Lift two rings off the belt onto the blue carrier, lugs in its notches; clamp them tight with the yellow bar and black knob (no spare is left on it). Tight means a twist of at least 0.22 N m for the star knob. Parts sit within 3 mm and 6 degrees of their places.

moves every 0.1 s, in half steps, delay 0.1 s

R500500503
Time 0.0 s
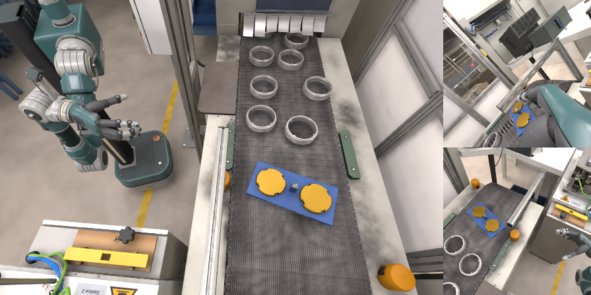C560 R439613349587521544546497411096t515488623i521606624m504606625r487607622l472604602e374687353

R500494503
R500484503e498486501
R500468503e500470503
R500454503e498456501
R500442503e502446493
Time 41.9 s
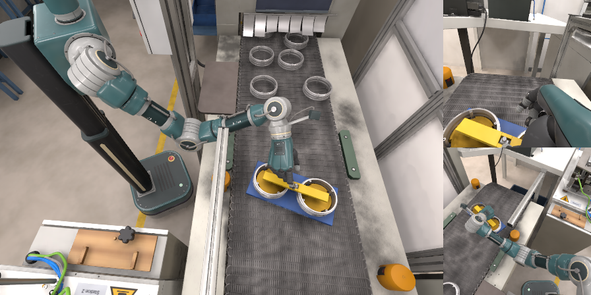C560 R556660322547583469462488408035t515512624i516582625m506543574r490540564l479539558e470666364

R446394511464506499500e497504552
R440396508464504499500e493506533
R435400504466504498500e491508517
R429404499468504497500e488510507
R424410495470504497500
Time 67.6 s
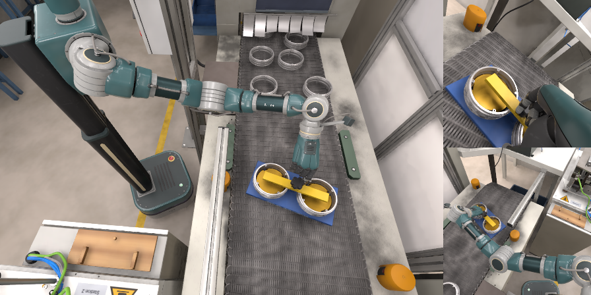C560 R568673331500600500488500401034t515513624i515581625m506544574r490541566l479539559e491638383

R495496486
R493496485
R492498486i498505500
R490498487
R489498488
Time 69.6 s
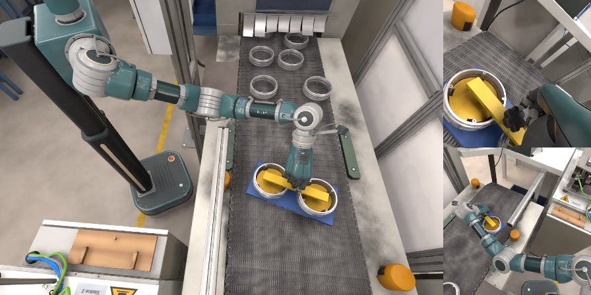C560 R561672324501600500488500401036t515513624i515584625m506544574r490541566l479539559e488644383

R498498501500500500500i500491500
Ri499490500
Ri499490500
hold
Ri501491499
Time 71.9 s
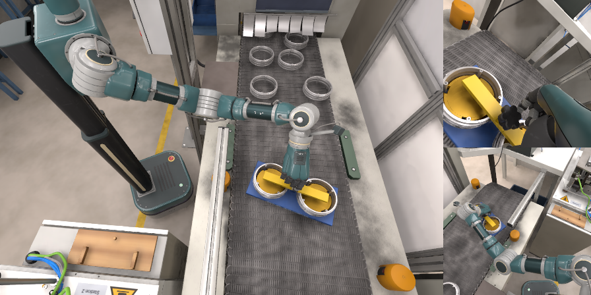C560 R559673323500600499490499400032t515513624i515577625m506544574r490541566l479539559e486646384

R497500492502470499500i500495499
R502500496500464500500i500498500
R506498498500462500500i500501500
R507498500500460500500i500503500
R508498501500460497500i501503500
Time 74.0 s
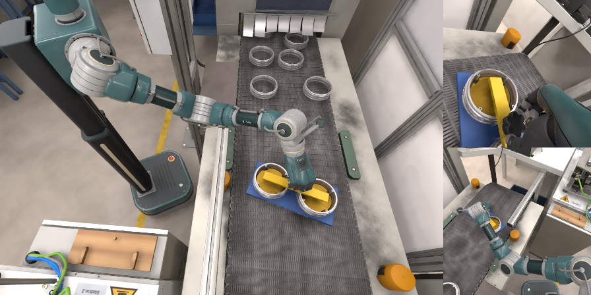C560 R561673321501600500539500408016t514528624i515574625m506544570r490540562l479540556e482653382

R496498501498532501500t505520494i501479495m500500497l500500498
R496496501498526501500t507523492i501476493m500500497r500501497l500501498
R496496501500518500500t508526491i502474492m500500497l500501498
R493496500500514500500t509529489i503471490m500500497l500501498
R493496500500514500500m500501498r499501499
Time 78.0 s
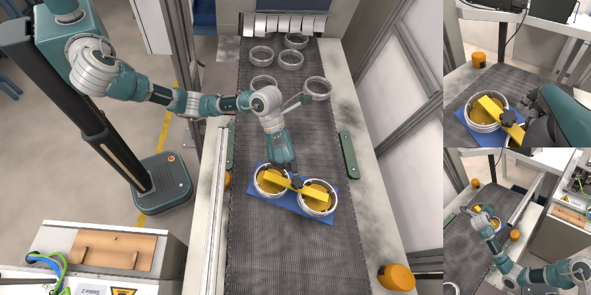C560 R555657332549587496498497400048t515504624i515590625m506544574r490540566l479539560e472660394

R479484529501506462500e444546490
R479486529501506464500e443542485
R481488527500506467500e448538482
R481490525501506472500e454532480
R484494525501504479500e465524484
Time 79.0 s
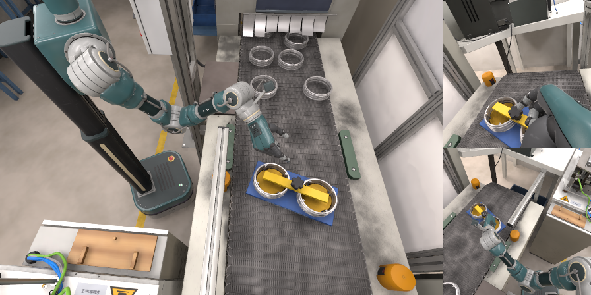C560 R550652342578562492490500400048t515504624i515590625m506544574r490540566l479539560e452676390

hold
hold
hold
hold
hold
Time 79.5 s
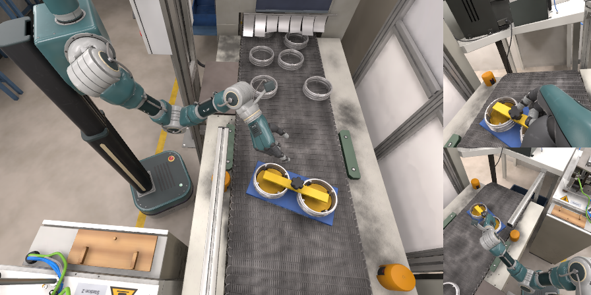C560 R550652342578562492490500400048t515504624i515590625m506544574r490540566l479539560e452676390

hold
hold
hold
hold
hold
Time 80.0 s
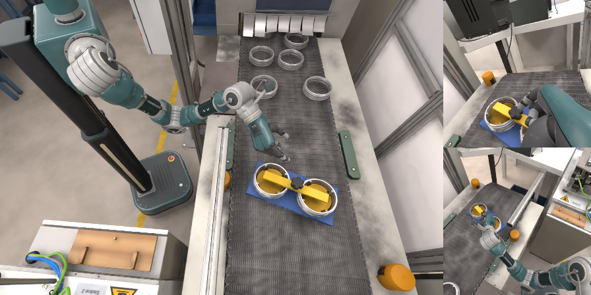C560 R550652342578562492490500400048t515504624i515590625m506544574r490540566l479539560e452676390

done
